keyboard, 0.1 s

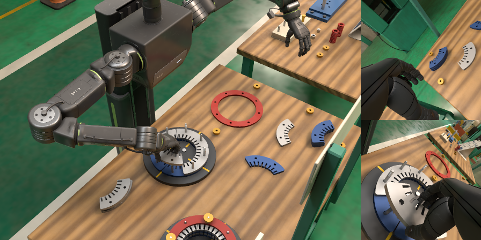R -64 1075 866, 1 100 0, 58 0 81, 41, tips 13 11 105, 18 64 105, 3 64 106, -11 68 102, -23 61 92. L 431 935 1267, 0 100 -1, -58 1 82, 58, tips 12 -4 105, 18 -74 106, 3 -75 106, -10 -76 102, -23 -76 91. Base. Camera 1172, -1 72 69, 100 1 0

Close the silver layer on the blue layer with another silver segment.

R> f2 s1 x15
